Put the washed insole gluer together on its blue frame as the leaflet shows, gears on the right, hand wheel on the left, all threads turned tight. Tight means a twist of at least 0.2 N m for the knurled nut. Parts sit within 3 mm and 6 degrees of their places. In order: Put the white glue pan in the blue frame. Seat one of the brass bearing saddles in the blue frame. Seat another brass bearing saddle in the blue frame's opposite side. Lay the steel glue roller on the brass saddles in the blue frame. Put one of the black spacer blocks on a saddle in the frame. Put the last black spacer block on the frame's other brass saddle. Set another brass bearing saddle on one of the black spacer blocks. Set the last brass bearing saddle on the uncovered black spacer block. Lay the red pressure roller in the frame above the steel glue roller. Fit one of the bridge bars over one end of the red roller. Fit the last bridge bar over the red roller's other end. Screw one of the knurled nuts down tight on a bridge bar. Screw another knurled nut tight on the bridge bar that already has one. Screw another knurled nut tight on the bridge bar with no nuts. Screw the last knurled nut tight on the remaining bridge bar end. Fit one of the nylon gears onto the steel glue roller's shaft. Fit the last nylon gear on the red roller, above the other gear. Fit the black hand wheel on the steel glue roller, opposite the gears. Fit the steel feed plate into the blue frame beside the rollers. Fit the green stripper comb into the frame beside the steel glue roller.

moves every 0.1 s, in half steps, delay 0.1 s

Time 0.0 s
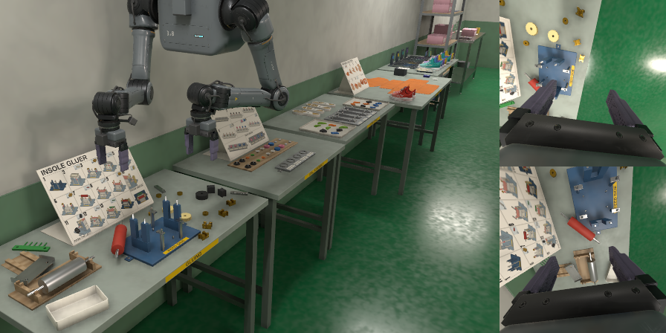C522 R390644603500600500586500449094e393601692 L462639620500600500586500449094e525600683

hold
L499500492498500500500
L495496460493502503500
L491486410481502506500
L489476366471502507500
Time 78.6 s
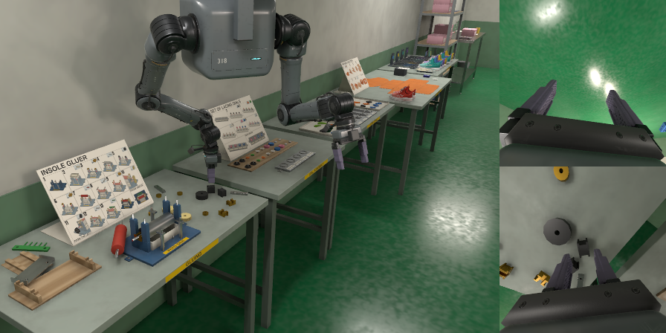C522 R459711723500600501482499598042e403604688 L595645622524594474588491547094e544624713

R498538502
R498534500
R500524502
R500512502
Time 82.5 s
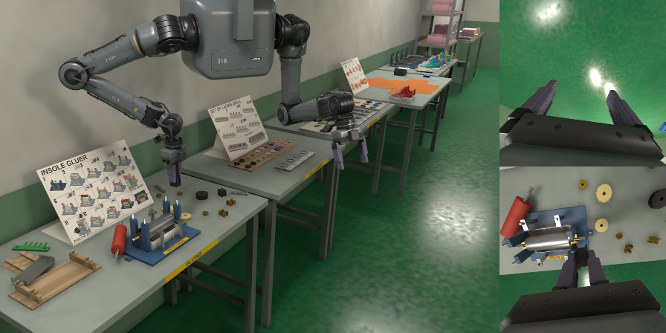C522 R433673638500600499548501588022e356571630 L595645622524594474588490547094e544624713

R490548478502506502500
R498550490
R499540496
R500522500
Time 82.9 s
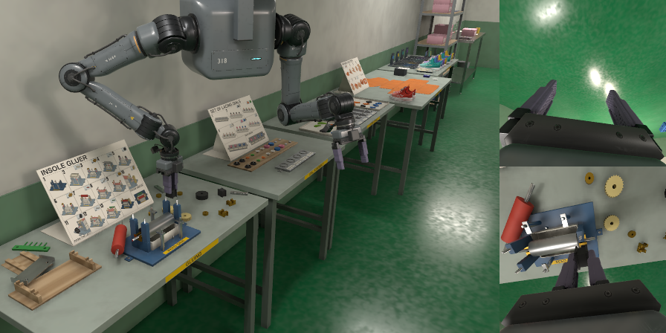C522 R431683634499600500551500586022e358577632 L595645622524594474588490547094e544624713

R500508500
R500502500
hold
hold
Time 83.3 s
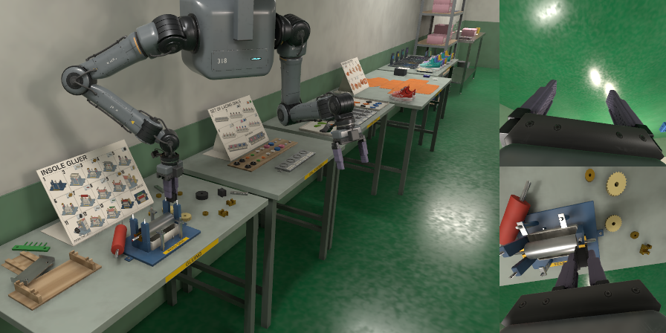C522 R431685634500600500551500586022e358577632 L595645622524594474588490547094e544624713

hold
R498504500500502498500
R498510502
R498512502
R500510500
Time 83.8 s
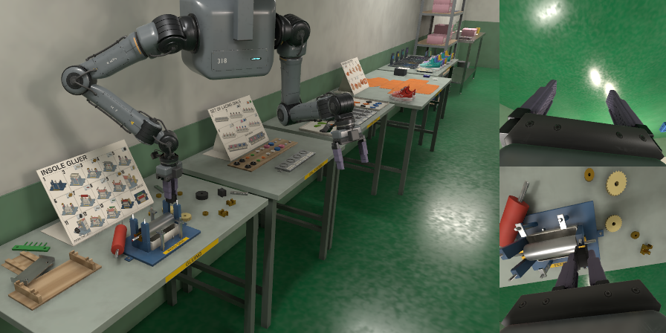C522 R431687634500600500551500586022e358578633 L595645622524594474588491547094e544624713

R500510500
hold
hold
hold
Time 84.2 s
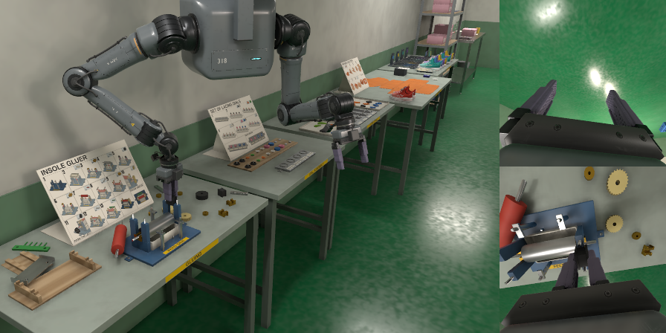C522 R431688634500600500551500586022e358579633 L595645622524594474588490547094e544624713

R500518502
R502538502
R503548504
R502546502
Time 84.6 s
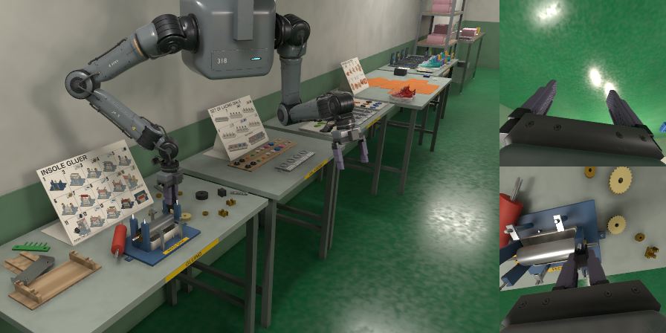C522 R431694634500600500551500586022e360581635 L595645622524594474588490547094e544624713

R500534502
R500520502
R501510504
hold
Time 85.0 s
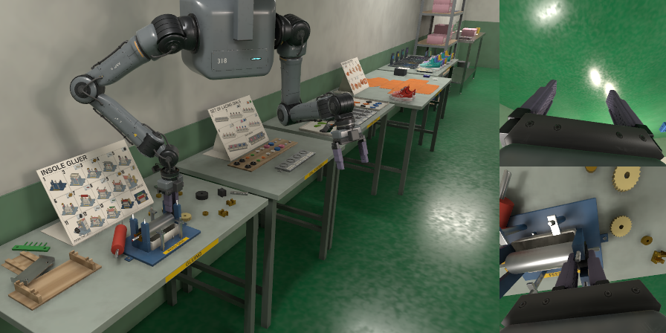C522 R431700634500600500551500586022e362586637 L595645621524594474588491547094e544624713

hold
R500500502
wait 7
R500500500500500500510
hold
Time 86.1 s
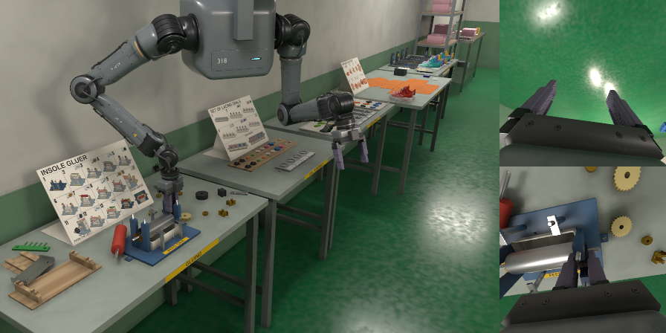C522 R431700634500600500551500586022e362586637 L595645621524594474588491547094e544624713

hold
hold
R500494500
R500470500
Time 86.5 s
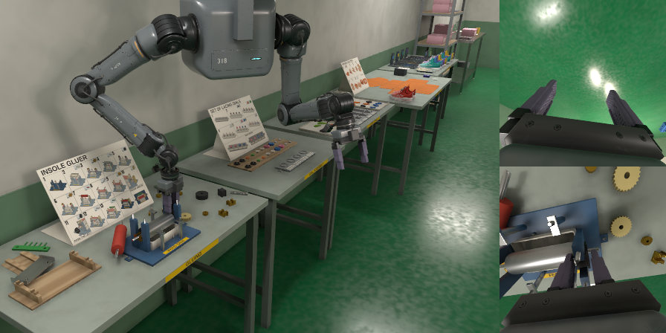C522 R431700634500600500551500586032e362585637 L595645622524594474588490547094e544624713

R500446500500500500510
R500428502
R503424504
R509442517500502500500
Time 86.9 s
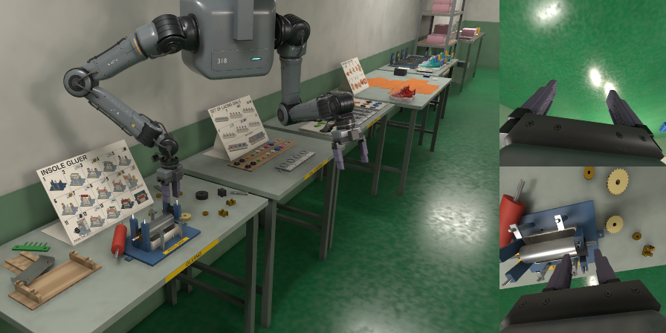C522 R431685635500600500551500586042e358577633 L595645622524594474588491547094e544624713

R516466534500504500500
R529492558500508500500
R538510570500510500500
R543518579500510500500
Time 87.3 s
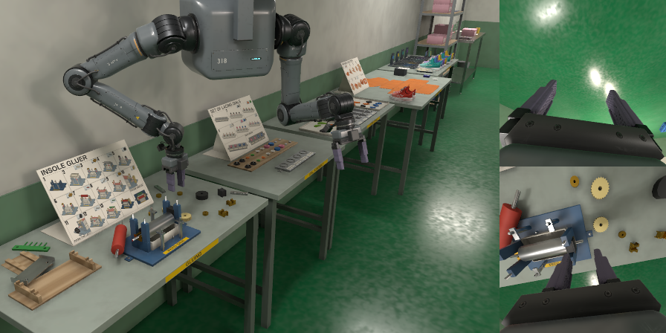C522 R437682646501600500556499583042e359581639 L595645622524594474588490547094e544624713

R542524582498510500500
R543528586498510500500
R545532589500512500500
R548534591500512500500
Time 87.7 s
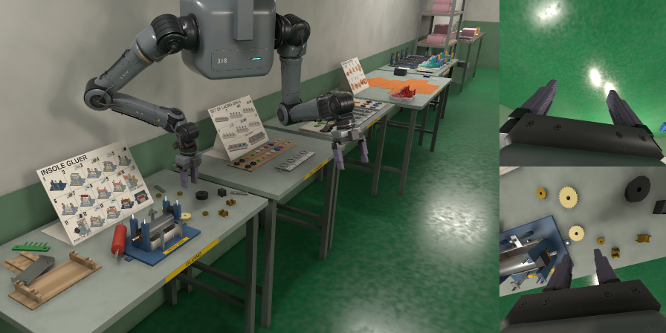C522 R447688665501600500563499578042e371596652 L595645622524594474588490547094e544624713

R548534591498512502500
R548534591500512502500
R548536593500512500500e563528564
R546536591500512500500
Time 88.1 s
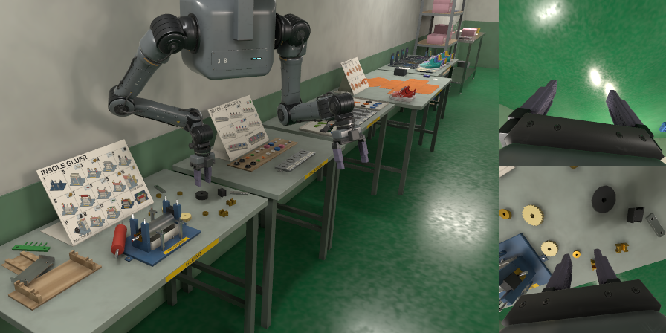C522 R458696686500600500569500572042e386605668 L595645622524594474588490547094e544624713

R548534591500512500500
R548534593500512500500
R548534591500512500500
R541530576502510500500
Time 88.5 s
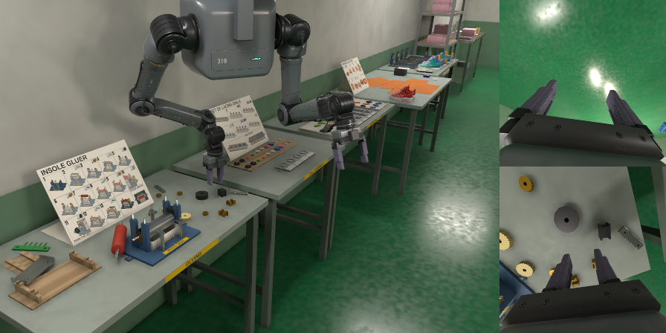C522 R468704706500600499576501565042e402607682 L595645622524594474588490547094e544624713

R528520554502508500500
R514512530
R505506513
hold
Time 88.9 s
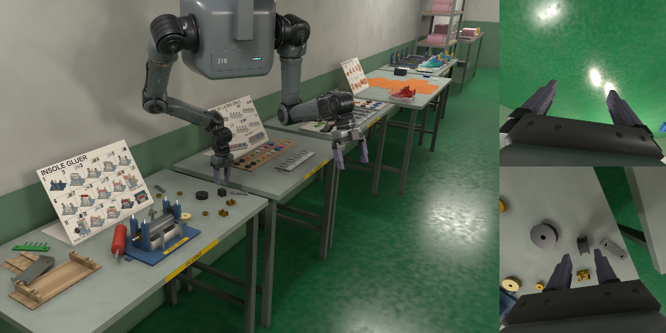C522 R472707714500600500578500563042e408606687 L595645622524594474588490547094e544624713

R500500500
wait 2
R500502500
R499516504500496500500
R499530506500492498500
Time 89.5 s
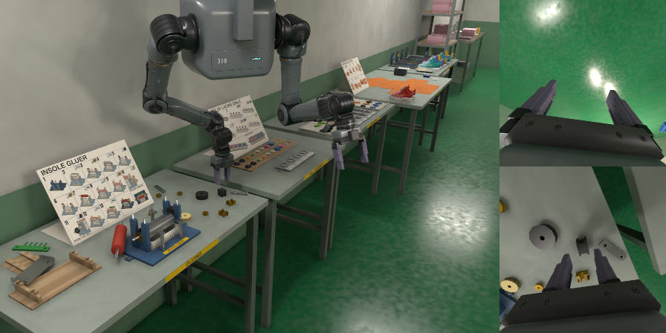C522 R473708715500600500578500563042e409607687 L595645622524594474588491547094e544624713

R499538504
R498538500500498500500
R500532500
R502522500
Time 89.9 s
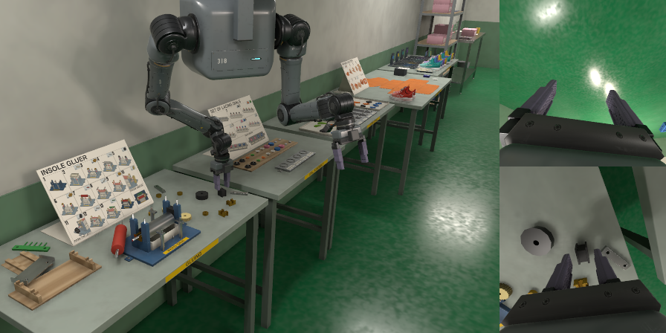C522 R472716715500600500576500566042e413608687 L595645622524594474588490547094e544624713

R500512500
hold
hold
R500500500500500500468
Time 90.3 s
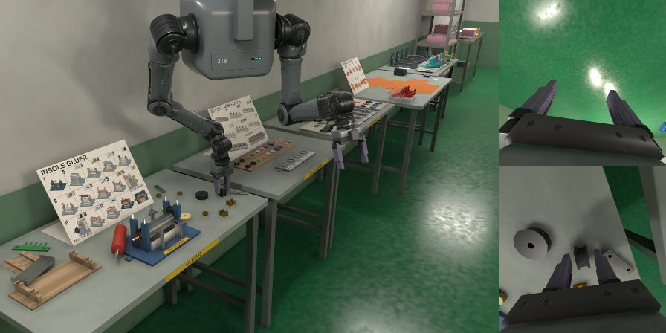C522 R472718715500600500575500566042e414608687 L595645622524594474588490547094e544624713

hold
hold
hold
hold
hold
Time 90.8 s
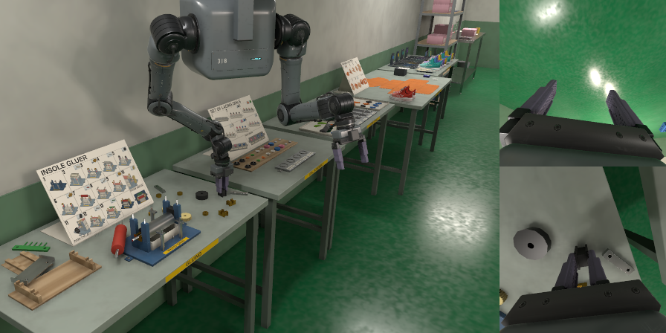C522 R472718715500600500575500566022e414608687 L595645622524594474588490547094e544624713

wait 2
R500476500e487500494
R498452498
R492440491
R491436485500498500500
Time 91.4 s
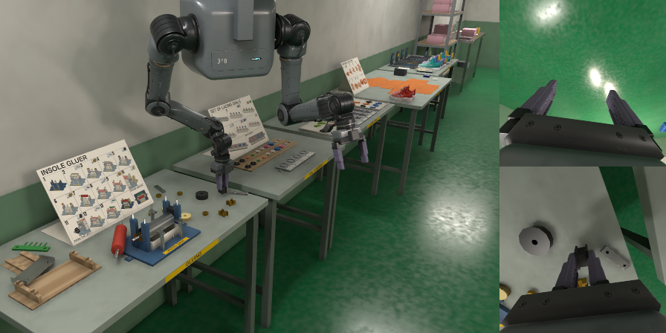C522 R472711715501600500575500566022e408607686 L595645622524594474588491547094e544624712

R484440470
R475448454498496502500
R465452435498494502500
R459456420500494500500e439496448
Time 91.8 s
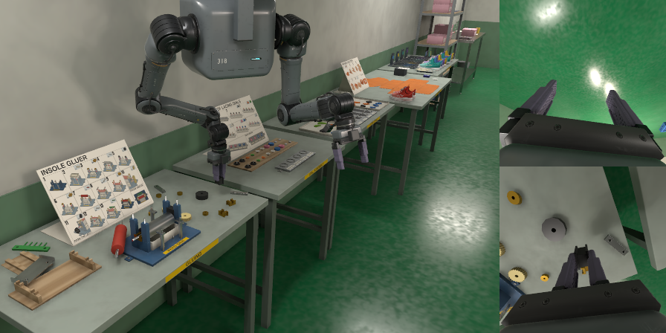C522 R469700709500600500574500567022e401606683 L595645622524594474588491547094e544624712

R453462411500494500500e438496438
R452466409498494500500e440492438
R452468409498494500500e441486436
R450470408498492500500
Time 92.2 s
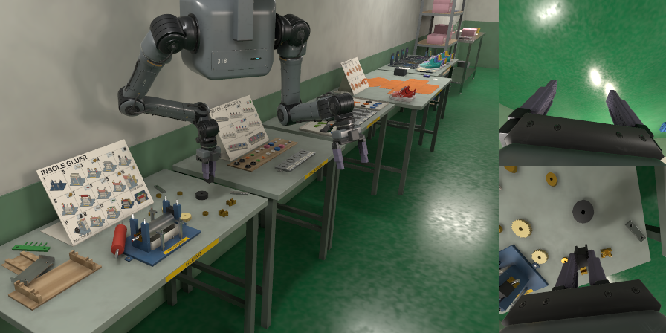C522 R458689688500600500571499571022e384604667 L595645622524594474588490547094e544624713

R450472406498492500500
R452474407500492500500
R452476407500494500500
R452476407500494500500
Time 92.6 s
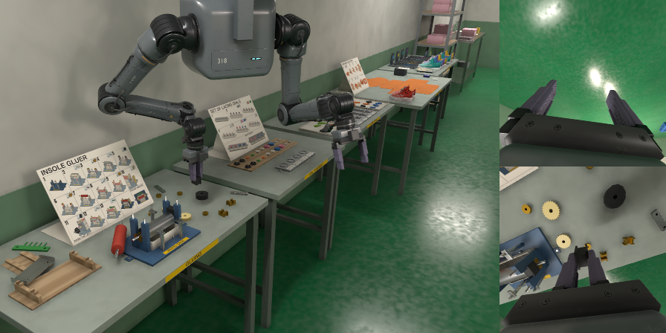C522 R447683668500600500566500575022e370596650 L595645622524594474588490547094e544624713

R456478417500494500500
R459480424500494498500
R462482428500494498500
R462482430500494500500
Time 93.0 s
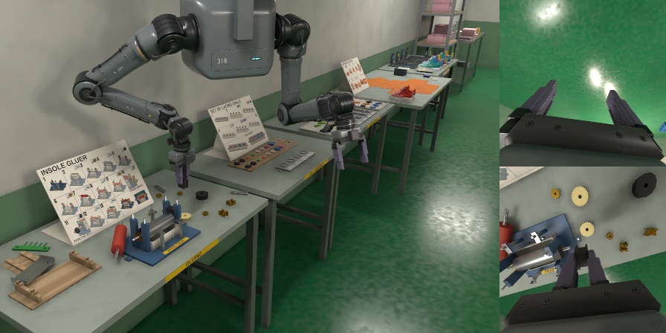C522 R437679649500600499563500578022e359579634 L595645622524594474588490547094e544624713

R460484430502494500500
R455484425502494500500
R450484416502494502500
R449484410502492502500
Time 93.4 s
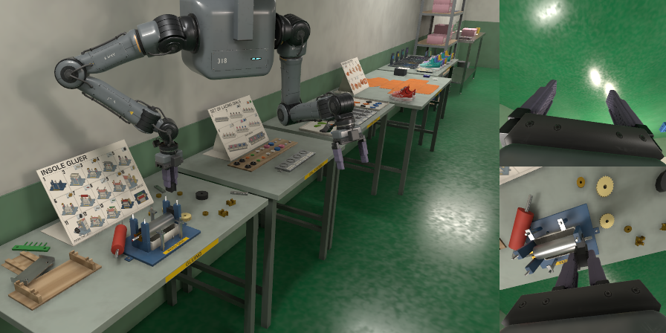C522 R428675632501600499559500581022e356564617 L595645622524594474588491547094e544624713

R448488408502492500500
R450492408500494500500
R453498411500494500500
R459506422500494500500
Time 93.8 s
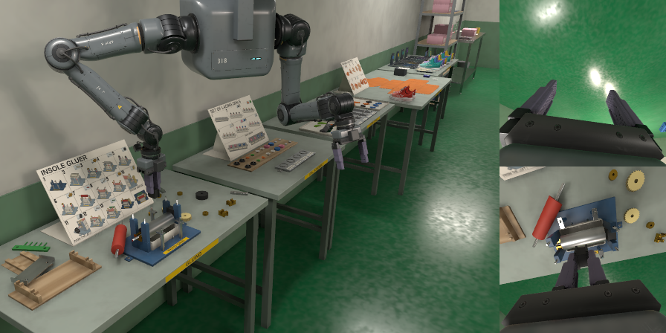C522 R416672611500600500554500584022e360547598 L595645622524594474588490547094e544624713

R468516437500494500500
R477532455
R485544472498498500500
R491546485
